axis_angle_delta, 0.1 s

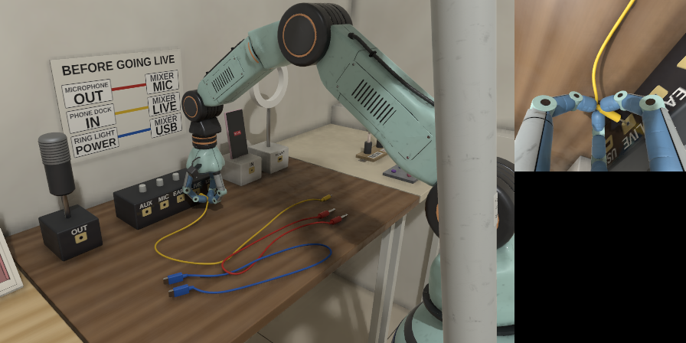R 568 14 28, -1 0 -100, 100 1 -1, 8, tips 0 -14 132, 10 3 132, -11 3 132. Base. Camera -166 620 493, 63 -68 -38, -73 -68 0

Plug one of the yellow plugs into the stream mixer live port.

position: 0.3 0.0 0.2; rotation: 0.11 -0.99 0.06 0.2; gripper: 0.0; thumb: 0.0 0.8 -0.5; index: -1.0 -0.3 -0.7; middle: 1.0 -0.3 -0.8
